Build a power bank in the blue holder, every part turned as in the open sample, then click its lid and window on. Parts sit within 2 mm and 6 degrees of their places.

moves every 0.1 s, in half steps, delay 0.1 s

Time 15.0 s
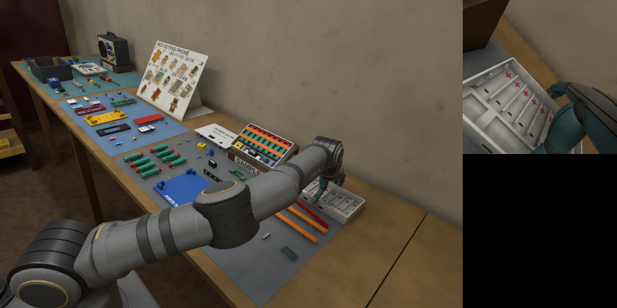C531 R575622405500600500573500568081t513472592i518607593m503607594e503574330

Rt500503502i500497502m500497502
Rt500507505i500491506m500492506
Rt500512508i500488509m500488509
Rt500507506i500489508m500488508
Rt500497498i500493505m500496503
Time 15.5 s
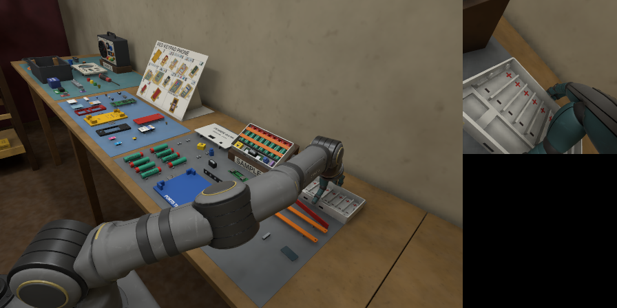C531 R575622405500600500573500568081t512477596i518601598m503599600e503574330

R500502500498500501500t500501499i500496500m500501497
Rm500502497
R499498498t500503501i500498499
R497490497t500507504i500494503m500495503
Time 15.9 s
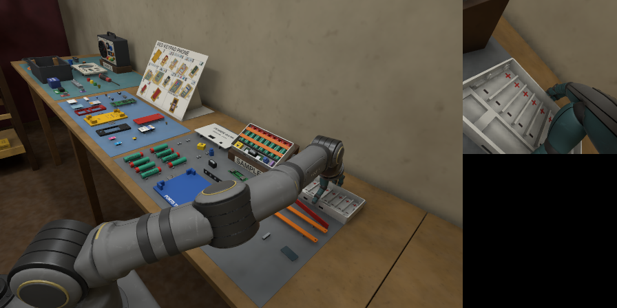C531 R575622405500600500573500568081t513478596i518599598m503599599e503574330

R489474491t500507503i500492504m500494503
R475460479t500508503i500492504
R449448462t500508503
R425446448t500509504i499492503m500496501
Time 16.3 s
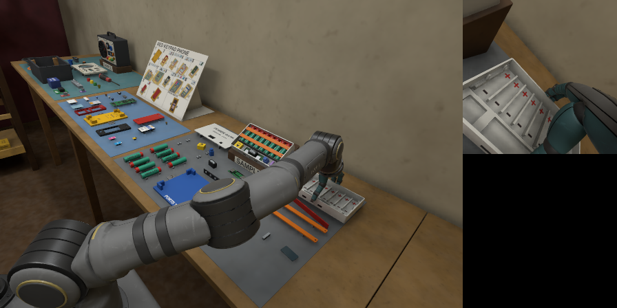C531 R573618403500600500573500568081t513480597i518597599m503597601e502571328

R403448443t500509504i499490504m500495501
R390454447t499510504m500494501
R380462457
R377468465t499512504i500488504
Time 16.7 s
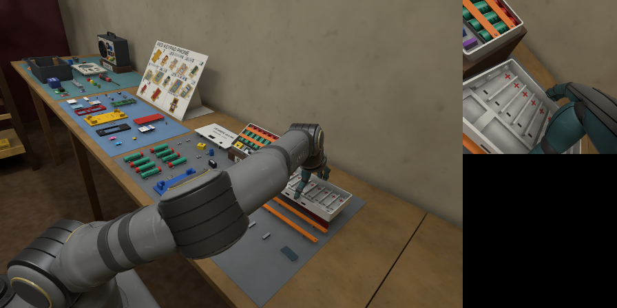C531 R553608393501600500573499568081t513480598i518597599m503597601e492553308

R373476476m501493502
R369482485t500514505i500487505e425438464
R367490494e424446475
R368496502t499515505i499486505m500492502e427452485
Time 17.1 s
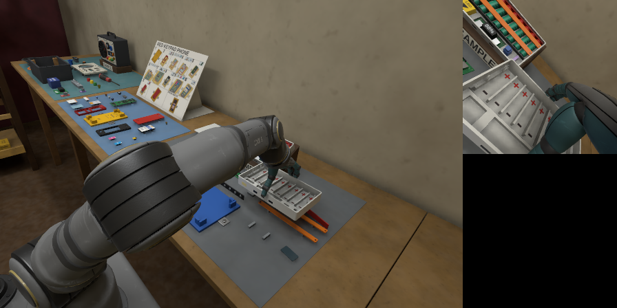C531 R533605390501600500573500568081t513480598i518597600m504597601e482543303

R369504509e431458496
R368508514e439464502
R369514522e447470508
R373520526e455476517
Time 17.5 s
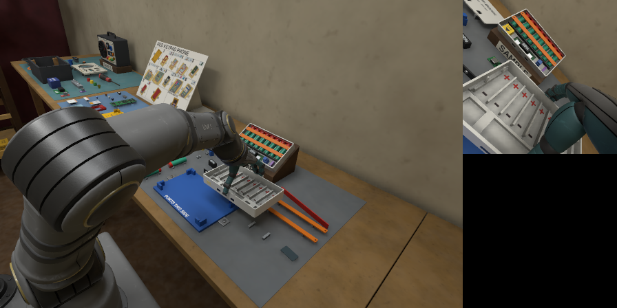C531 R510605392501600500573500568081t512480598i518597600m504596601e469535301

R378526529e461478528
R387530530e463480537
R408534528e467482541
R431534521
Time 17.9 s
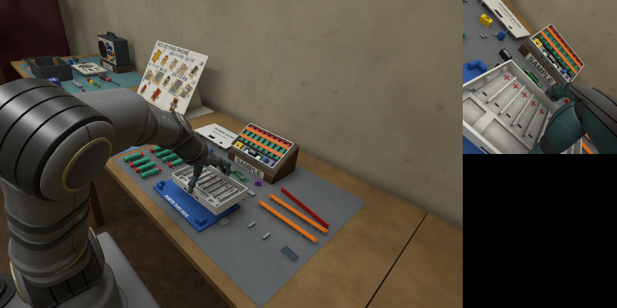C531 R487611397500600500573500568081t512480598i518597600m504596601e460530307

R462524514t501515505i499487504
hold
hold
hold
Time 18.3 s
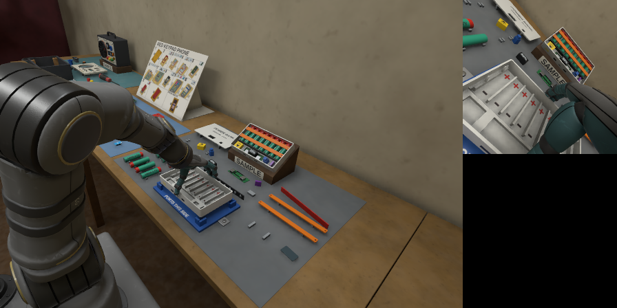C531 R482614399500600500573500568081t513480598i518597600m504596602e457529311

hold
hold
R503498500
hold
R503498500
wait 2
R501504502502500499500
R501512504504500499500t498515505m500492502
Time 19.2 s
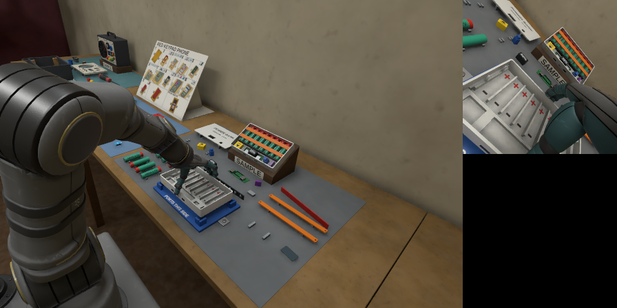C531 R482614399500600500573500569081t513480598i518596600m504596602e457529311

R501518504
R501518502
R502518499
R503518500
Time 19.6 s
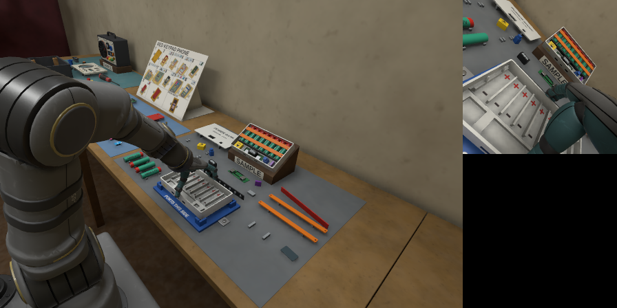C531 R482617400500600502573498569081t512480598i518596600m503596602e455528313

R504518502
R504516502
hold
hold
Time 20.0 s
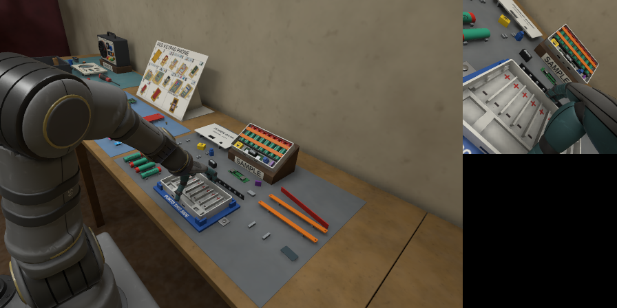C531 R482619399500600502573499568081t512479598i517596600m503596602e452527316

hold
R501498502
R503490500
R503482500
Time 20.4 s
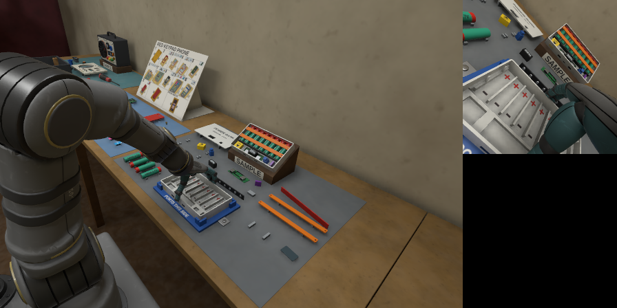C531 R482619399500600501573500568081t512479598i517596600m503596602e453527316

R504474502
R503472503
R503474503
R500482500
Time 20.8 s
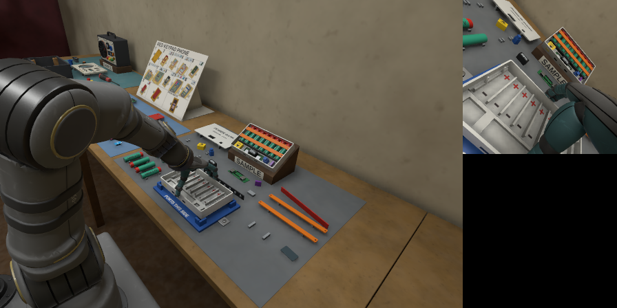C531 R482615400500600502573499568081t512480598i518596600m503596602e455528313

hold
hold
hold
R503506500498502504500e508500504
R503512500498502507500e506500508
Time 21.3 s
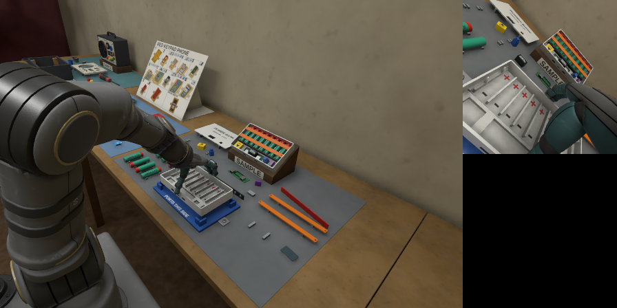C531 R482613400500600502573499569081t512480598i518596600m503596602e456529311

R503516500498502507500e500498513
R502516499
R502516499
R502518499
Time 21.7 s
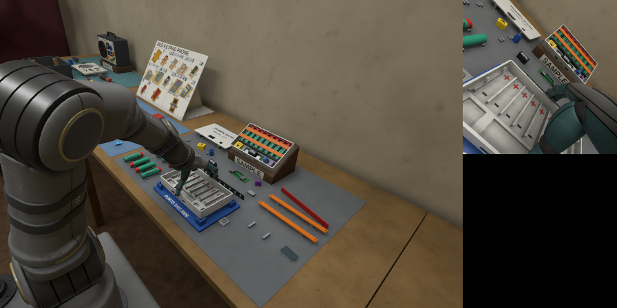C531 R482616400497600501574502568081t512480598i518596600m503596602e457528313

R500516500
R500512500
R501510502t501515505
hold
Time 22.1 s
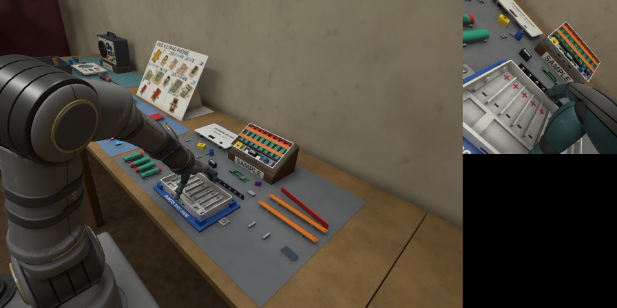C531 R482619399497600501574502568081t512480598i518596600m503596602e454528316

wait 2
Rt498507503i500494502m500496501
Rt499500500i500500501m500500501
Rt500499499i500501499m500501499
Rt500499499i500501499m500502499
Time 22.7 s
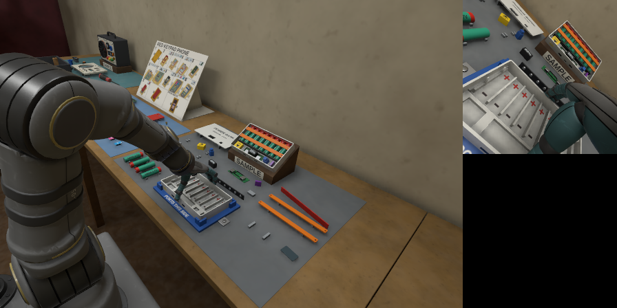C531 R482619399497600501574502568081t512479598i518598600m503597602e454528316

Rt499498498i500501498m500502498
Rt500497498i500503498m500503498
Rt499494495i500507495m500508494
Rt501495496m500507495
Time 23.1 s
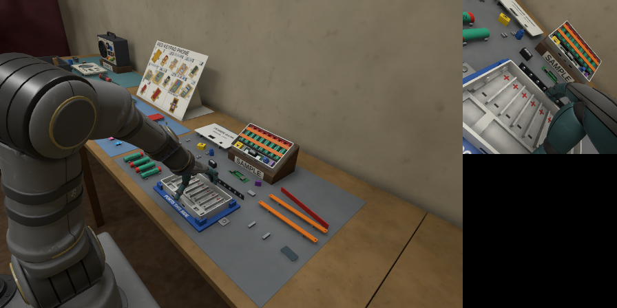C531 R482619400497600501574502568081t511475595i518601597m503601599e454528316

Rt501498498i500504497
hold
R502498499t501501501
R502494499
R502488499
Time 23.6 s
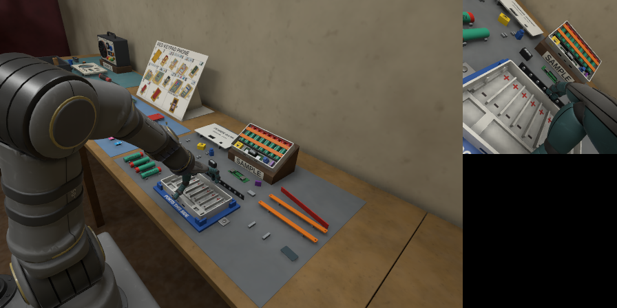C531 R482619400497600501574502568081t513473593i518605594m503606595e454528316

R500482500
R500474500
R501468502
R503470500
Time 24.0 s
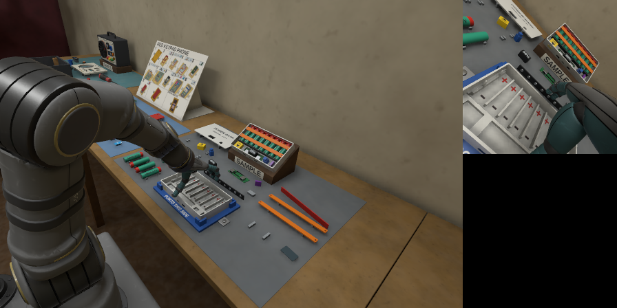C531 R482616399497600501574502568081t513473593i518605594m503606595e457529312

R503480500
hold
hold
hold
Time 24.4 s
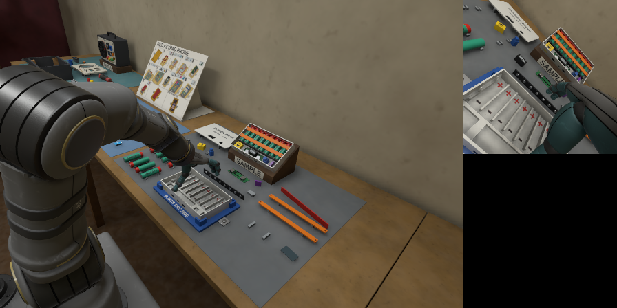C531 R482612400497600501574502568081t513473593i518605594m503606595e458529310

hold
hold
R500502500
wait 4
Rt500502501i500498502m500499500
Rt500506505i500493506m500495503
Rt500512508i500488509m500490507
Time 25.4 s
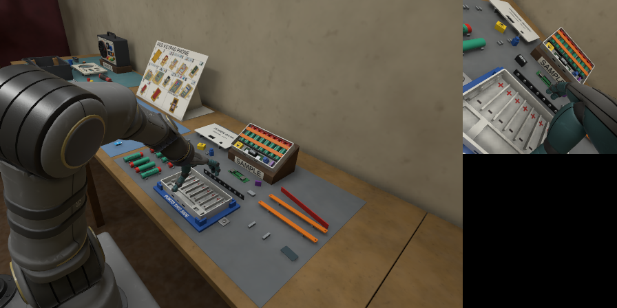C531 R482613400497600501574502568081t513473593i518605594m503606595e458529310

Rt501514508i500486508m500486509
Rt502511505m500488507
Rt501506503
hold
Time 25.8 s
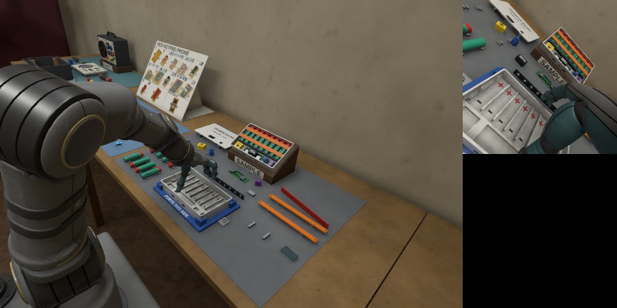C531 R482613400497600501574502568081t514487602i518591603m503593604e458529310

Rt499501501
Rt499504501i500493502m500497500
R504496502t499509501i500486501m500492500
R507494505t499514501i500484501m500488500
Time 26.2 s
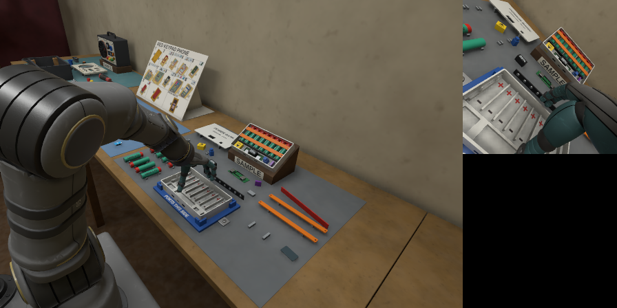C531 R482613400497600501574502568081t513490603i518586605m503588605e458529310

R512492508i500488500m500488500
R516492513500498500500i500488500m500488500
R520492514t500504499i500488500m500488500
R524494519t500503498i500488500m500488500e497498521
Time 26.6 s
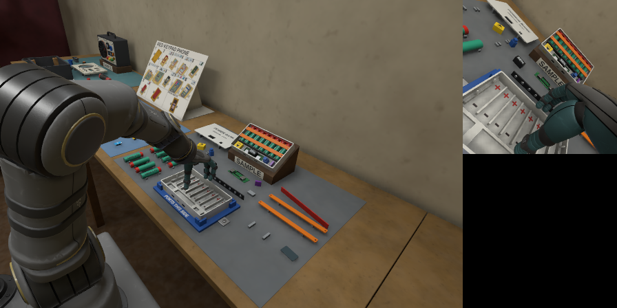C531 R483612401497600501573502568056t513504606i518570605m504575605e458529311

R527496522t500508499i500488500m500488500e493496529
R529498525499498498500t500511500i500495500m500488500e488496536
R533498527t500512500i500495500m500489500e484494543
R536498530500498497500t500511500i500497500m500495500e486498543
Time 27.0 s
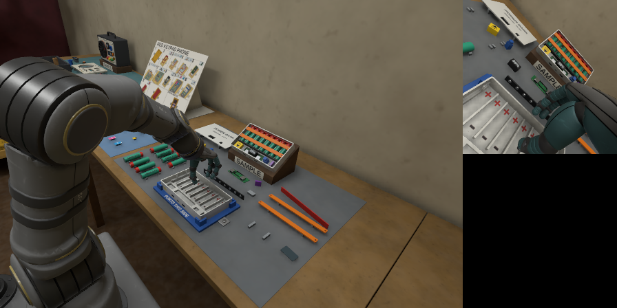C531 R488611404497600500573502569035t513511604i518556605m504560605e457528316

R537498532t500511500m500496500e503502537
R536500530500498497500t501511498i500491498m500495499
R533502527500498497500t500501500i500499500m500499500
R531506524t500502500i500499500m500499500
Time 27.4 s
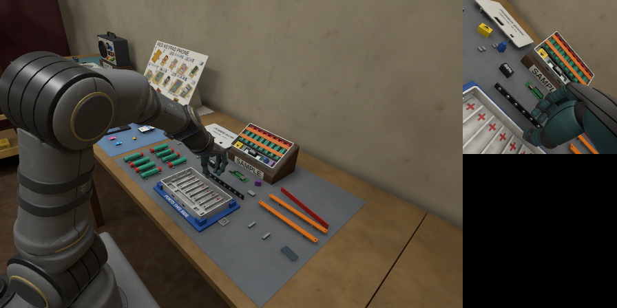C531 R494611410498600500572501570013t513525604i518550605m504552605e459529323

R528506521t501516495i499491497m500495498
R523508518t500501500i500502500m500501500
R519508513500500497500
R513510510
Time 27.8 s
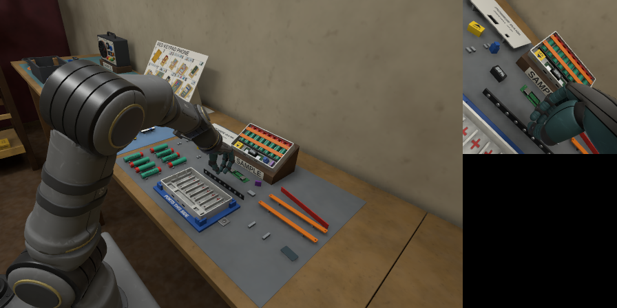C531 R499612414499600500572501570005t513531603i517548604m504551604e465532325

R508506506
hold
hold
hold
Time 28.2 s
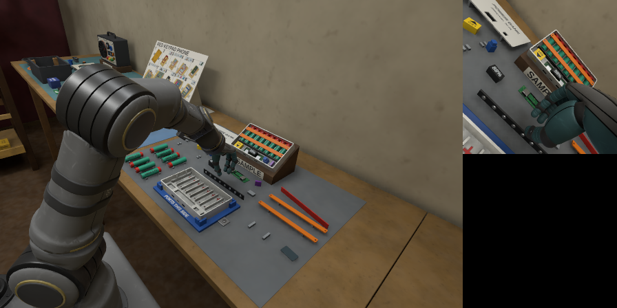C531 R500613415500600500572500570015t513526604i518553605m504553605e467532326

hold
hold
R502498499
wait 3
R505510496
R508522491
R509532489
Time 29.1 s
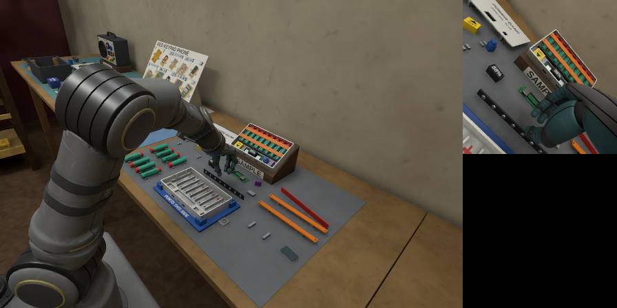C531 R500614415500600500572500570015t513526604i518553605m504553605e466532326

R508532491
R505530496
R502526499
R500520500
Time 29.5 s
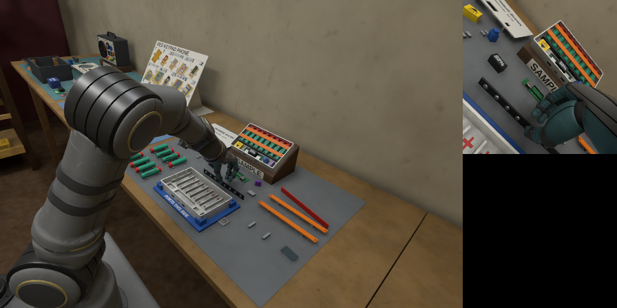C531 R501620414500600500572500570015t513526604i518553605m504553605e468533327

R500512500
R502506499
hold
hold
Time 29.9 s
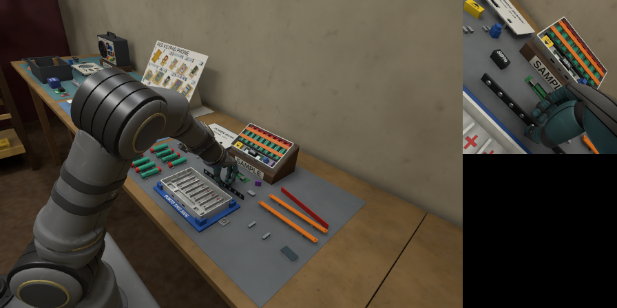C531 R501622413500600500572500570015t513526604i518553605m504553605e469534328

hold
Rt500504500i500496500m500495500
hold
Ri500496500m500495500
Rt500504500i500496500m500495500
Ri500496500m500495500
